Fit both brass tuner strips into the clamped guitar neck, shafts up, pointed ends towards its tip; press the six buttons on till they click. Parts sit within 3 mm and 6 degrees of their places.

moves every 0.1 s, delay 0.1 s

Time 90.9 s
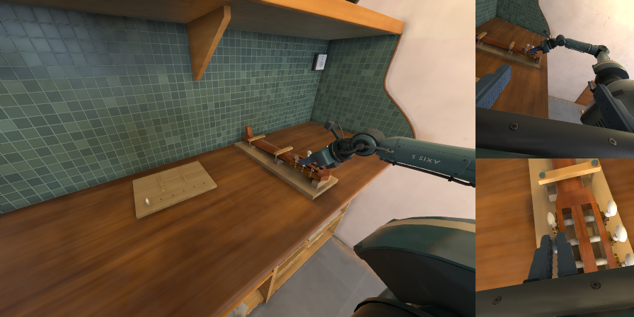C532 R564578376459568560582499557008e626533279 L434509281588514546548482414110e379568224 E474532

R501497500
R501496500
hold
hold
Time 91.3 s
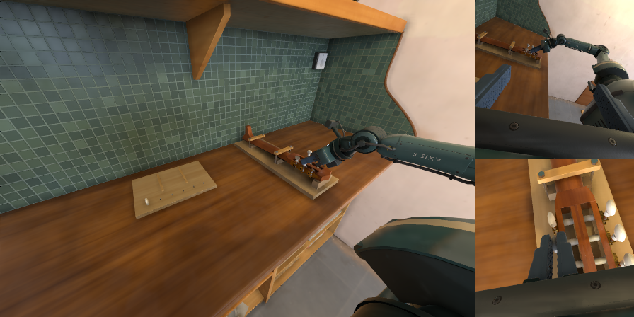C532 R565578375459569559582500557008e625533279 L434509281588514546548481414110e378568223 E474532

R500497500500500500510
R500497500500500500509
hold
hold
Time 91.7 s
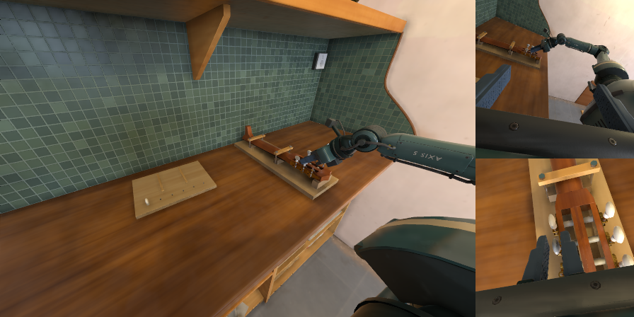C532 R565577375459569559582500557017e626533279 L434509281588514546548482414110e379568223 E474532

R500498500500500500513
R500492500
R496484499
R488478497
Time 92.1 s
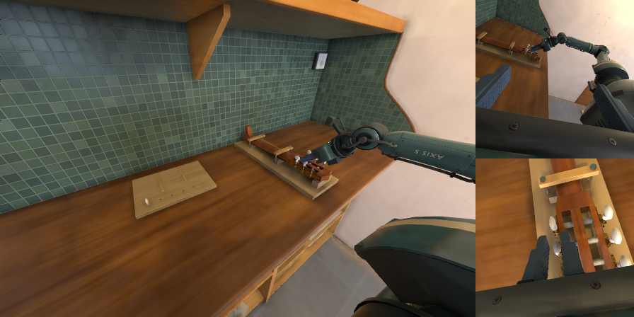C532 R564574375459569559582500557017e625533279 L434509281588514546548482414110e379568223 E474532

R475480494
R460488491
R451497489500501500500
R449503488
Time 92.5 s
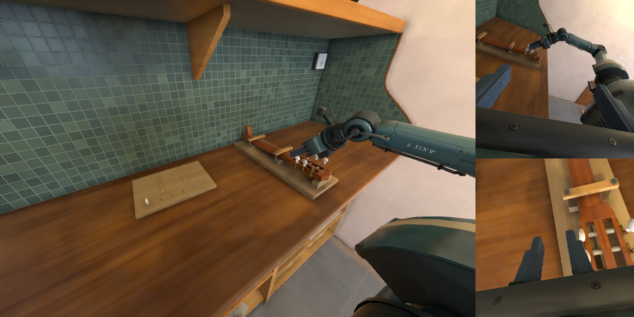C532 R549568371459569559582500557030e623535286 L434509281588514546548482414110e379568223 E474532

R449507488
R449509488
R448509488500501501500
R448509488e473516538
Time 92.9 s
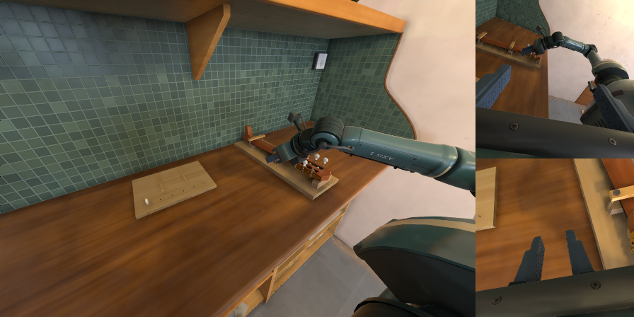C532 R526572366459569560583500556030e615542301 L434509281588514546548482414110e378568223 E474532

R449509487501501500500e468515538
R450509487e463514537
R449510487
R449510488
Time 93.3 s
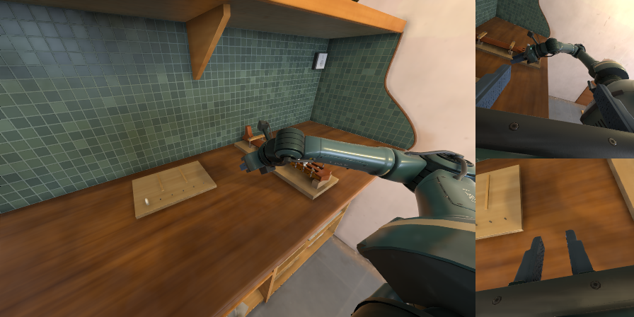C532 R504576361460569561583499556030e599548317 L434509281588514546548482414110e378568223 E474532

R449510488500501500500
R449510487
R449510487e448510521
R450510487500500501500
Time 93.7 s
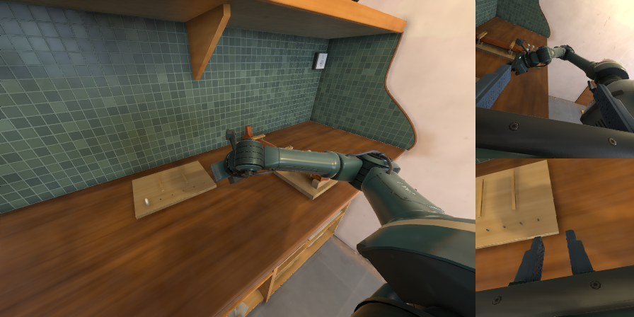C532 R482580355461569561584499555030e577554328 L434509281588514546548482414110e378568223 E474532

R450509487
R449509487500501500500
R449509487
R450509487
